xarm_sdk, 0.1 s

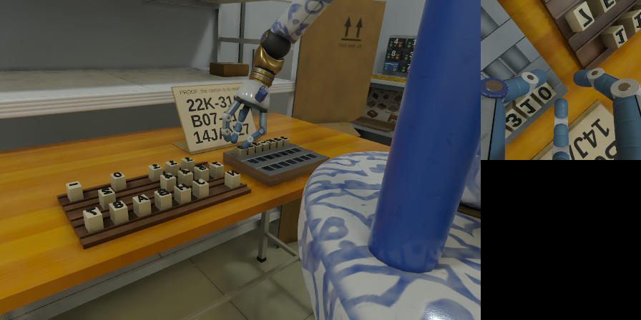R 485 278 76, -23 34 -91, 45 87 21, 37, tips 0 -27 147, 22 13 146, -23 14 147. Base. Camera -266 293 315, 93 -3 -37, -2 -100 5
arm.set_servo_cartesian([485.5, 278.5, 76.1, 167.2, -20.6, 156.9])
arm.set_gripper_position(220)
arm.move_thumb(0.0, -26.9, 146.9)
arm.move_index(21.7, 12.6, 145.9)
arm.move_middle(-23.4, 13.9, 147.1)
base.move(0.0, 0.0, 0.0)

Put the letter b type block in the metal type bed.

arm.set_servo_cartesian([442.1, 304.2, 87.7, 167.3, -20.7, 156.9])
arm.set_gripper_position(249)
arm.move_thumb(0.0, -28.3, 146.9)
arm.move_index(23.9, 13.8, 146.8)
arm.move_middle(-24.8, 15.1, 147.0)
